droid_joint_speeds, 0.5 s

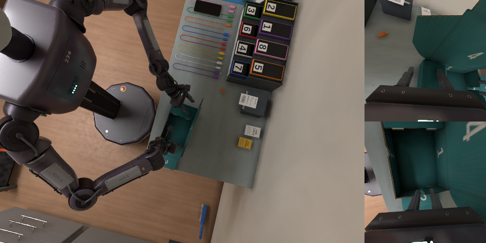R joints 47 35 -74 85 -56 -31 32, 489 -105 67, 20 17 -97, 98 -4 19, 25. L joints 17 40 -61 97 3 -40 75, 513 107 75, 67 -20 -72, -2 -97 25, 60. Torso joints 928. Base. Camera 551 -105 1246, -4 11 -99, 94 33 -1

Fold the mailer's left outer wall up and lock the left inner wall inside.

[0.00, 0.00, 0.00, 0.00, 0.00, 0.00, 0.00, 0.77, 0.28, -0.32, -0.52, -0.32, 0.59, -0.57, -0.61, 0.49, 0.000, 0.000, 0.000, 0.000]
